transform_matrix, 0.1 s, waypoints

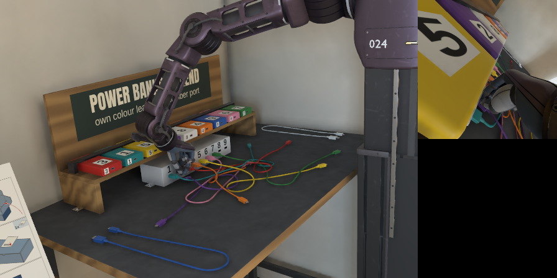R 147 -568 872, -8 1 -100, -100 3 8, 0, tips 13 36 103, 20 42 105, 4 41 105, -8 34 50, -18 33 46. Base. Camera 1058 238 1322, -76 -58 -29, -59 81 -9
matrix: -0.026 -0.996 -0.079 0.147 -1.000 0.026 0.006 -0.568 -0.004 0.080 -0.997 0.872; gripper: 0.000; thumb: 0.013 0.036 0.103; index: 0.020 0.042 0.105; middle: 0.004 0.041 0.105; ring: -0.008 0.034 0.050; little: -0.018 0.033 0.046
base: 0.000 0.000 0.000

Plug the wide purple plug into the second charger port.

matrix: -0.026 -0.996 -0.087 0.148 -1.000 0.026 0.003 -0.573 -0.001 0.087 -0.996 0.873; thumb: 0.014 0.038 0.102; index: 0.020 0.040 0.104; middle: 0.004 0.040 0.105; little: -0.017 0.034 0.045
